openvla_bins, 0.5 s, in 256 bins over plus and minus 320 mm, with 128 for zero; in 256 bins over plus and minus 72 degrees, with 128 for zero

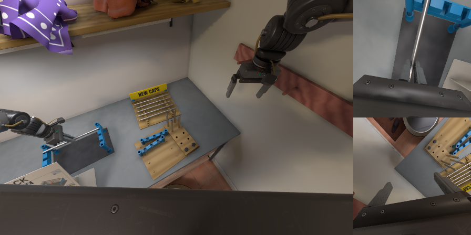R 265 -92 473, 0 57 82, -100 -2 1, 110. L -631 133 725, 22 45 87, 52 70 -49, 10. Base. Head 1 54. Camera 777, 0 -57 -82

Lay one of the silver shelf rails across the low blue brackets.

128 128 128 128 128 128 255 128 132 133 128 128 128 0 128 128 128 128 128
